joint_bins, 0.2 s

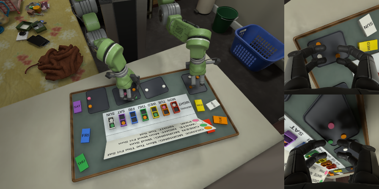R joints -12 -14 44 96 130 152 -15, 455 -62 48, 15 25 -96, -87 49 -1, 25, tips 18 -20 131, 18 20 131, -18 20 130, -18 -20 130. L joints 0 -35 85 63 114 134 -75, 456 265 49, 10 27 -96, 94 -34 0, 25, tips 18 20 131, 18 -21 131, -18 -20 130, -18 20 130. Torso joints 640. Base. Camera 810 -107 666, -48 12 -87, 23 97 0

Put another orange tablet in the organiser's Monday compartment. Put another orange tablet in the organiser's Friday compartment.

117 116 133 126 139 115 128 50 128 128 128 128 128 128 128 128 128 128 128 128 148 120 115 149 140 118 113 50 128 128 128 128 128 128 128 128 128 128 128 128 130 128 128 128
